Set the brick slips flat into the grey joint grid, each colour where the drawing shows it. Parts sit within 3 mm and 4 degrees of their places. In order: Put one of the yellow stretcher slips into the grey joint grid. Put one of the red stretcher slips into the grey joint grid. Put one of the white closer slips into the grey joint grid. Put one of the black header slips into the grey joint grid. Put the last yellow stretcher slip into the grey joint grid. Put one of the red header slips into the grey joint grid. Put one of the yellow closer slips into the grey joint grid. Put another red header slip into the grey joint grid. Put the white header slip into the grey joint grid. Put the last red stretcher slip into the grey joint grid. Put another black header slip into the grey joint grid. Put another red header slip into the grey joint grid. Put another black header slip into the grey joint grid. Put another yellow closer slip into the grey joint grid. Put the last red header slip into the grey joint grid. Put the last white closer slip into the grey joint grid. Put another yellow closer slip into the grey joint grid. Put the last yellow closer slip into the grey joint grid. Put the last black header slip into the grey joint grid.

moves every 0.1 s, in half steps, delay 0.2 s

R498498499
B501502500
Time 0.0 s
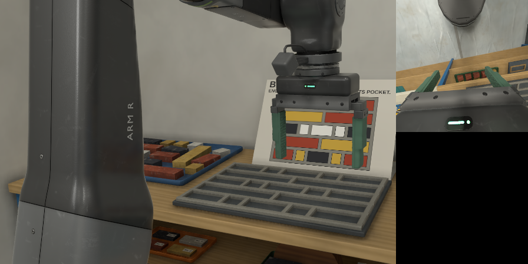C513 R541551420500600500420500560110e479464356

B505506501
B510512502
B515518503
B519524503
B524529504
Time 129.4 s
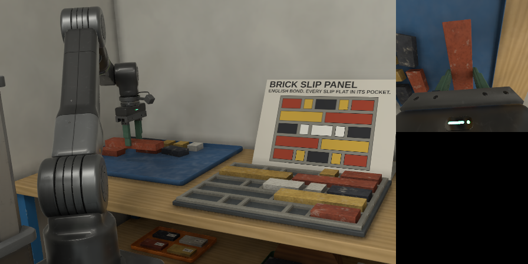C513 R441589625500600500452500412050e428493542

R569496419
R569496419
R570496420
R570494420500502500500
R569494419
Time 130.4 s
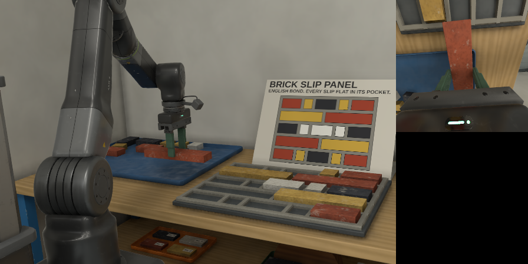C513 R479589582499600500450500413050e445475517

R569496419501502498500
R568496421
R568500421
R569504421
R567508422
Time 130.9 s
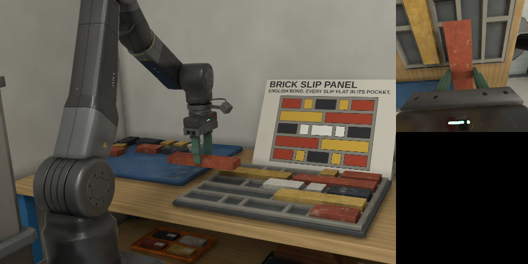C513 R499589560500600501449501414050e452471506

R557514431
R545520445498502499500
R534522462
R522520476
R509510487
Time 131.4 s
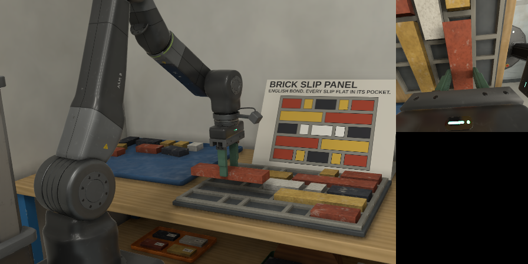C513 R515594542500600500448500414050e460471501

hold
hold
hold
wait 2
R496496500
hold
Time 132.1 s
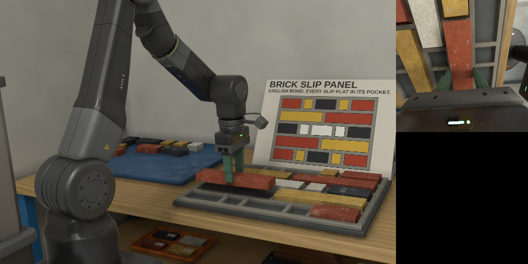C513 R517596540500600500448500414050e463472502

hold
hold
R498508499
R498520499
R498528499
R498526499
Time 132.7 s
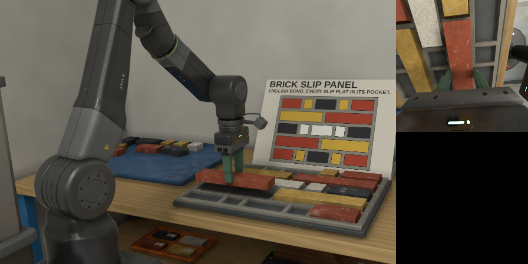C513 R516597540500600500448500414050e463472502

R499518497
R499510497
R498504499
hold
hold
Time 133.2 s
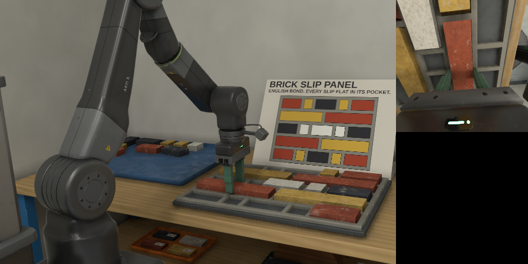C513 R517603540500600500448500414050e466475506

R498502499502500501515
R498502499502500501505
hold
hold
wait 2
R498494499
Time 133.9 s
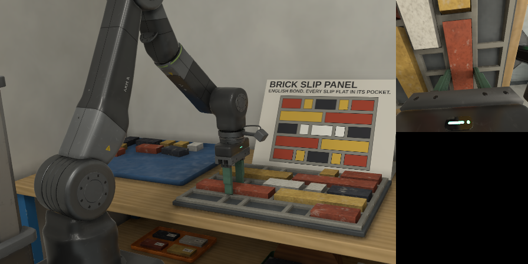C513 R517604540500600500448500414055e467475506

R498482499
R497468501
R492456514
R486452535501502503500
R474460565503504506500
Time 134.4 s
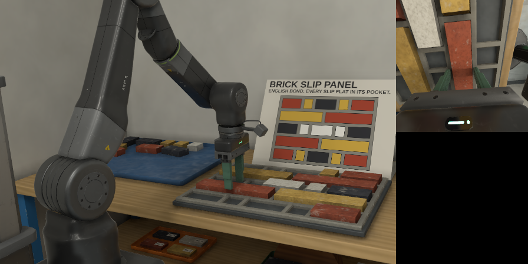C513 R516599540500600500448500414055e465473504

R466472589505506507500
R460484599506508506500
R460492601506508506507
R460496601505506507500
R461498602507506508500
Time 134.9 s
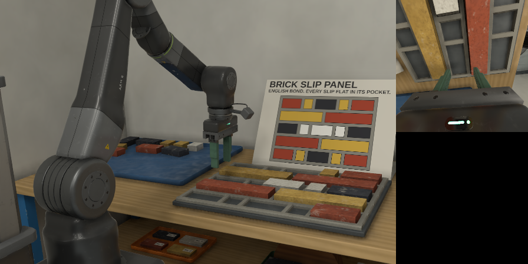C513 R508591562495600504444501417055e460473507

R461498602507506508500
R462498600505506507500
R460498599508508506500
R460498599508508506500
R461498602507506508500
